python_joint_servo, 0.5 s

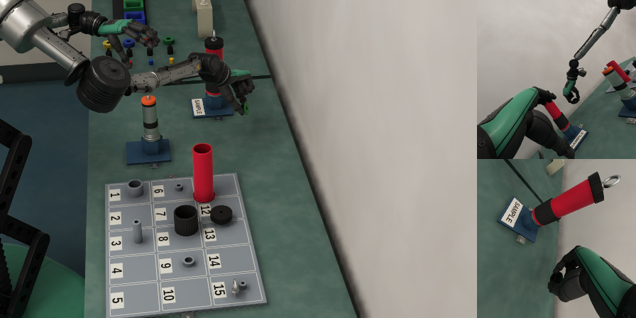R joints 9 58 -16 80 48 -34 -21, 513 -524 80, 16 -39 -91, 95 32 2, 7, tips 15 31 124, 15 62 125, 6 44 65, -10 42 57, -22 41 52. L joints 30 -7 -31 62 89 -52 -85, 477 -207 159, 10 -71 -70, -9 70 -71, 96, tips 15 12 123, 21 -106 124, 4 -106 125, -12 -107 122, -28 -104 102. Torso joints 342. Base. Camera -990 -1535 1184, 68 46 -58, 56 -83 0
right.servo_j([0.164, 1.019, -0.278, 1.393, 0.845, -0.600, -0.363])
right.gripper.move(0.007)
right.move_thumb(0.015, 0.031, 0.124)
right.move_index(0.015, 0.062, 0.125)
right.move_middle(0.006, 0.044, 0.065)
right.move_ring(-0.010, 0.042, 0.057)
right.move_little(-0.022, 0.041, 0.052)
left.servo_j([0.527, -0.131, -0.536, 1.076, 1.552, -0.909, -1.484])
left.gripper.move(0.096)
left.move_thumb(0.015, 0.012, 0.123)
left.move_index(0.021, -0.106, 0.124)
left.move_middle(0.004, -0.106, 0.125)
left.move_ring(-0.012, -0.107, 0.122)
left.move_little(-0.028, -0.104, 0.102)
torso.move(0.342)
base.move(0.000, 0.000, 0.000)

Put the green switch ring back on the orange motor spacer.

right.servo_j([0.020, 1.144, -0.119, 1.523, 1.133, -0.732, -0.217])
right.gripper.move(0.000)
right.move_thumb(0.016, 0.039, 0.122)
right.move_index(0.016, 0.055, 0.123)
right.move_ring(-0.010, 0.043, 0.057)
right.move_little(-0.021, 0.041, 0.052)
left.servo_j([0.526, -0.130, -0.537, 1.077, 1.551, -0.908, -1.482])
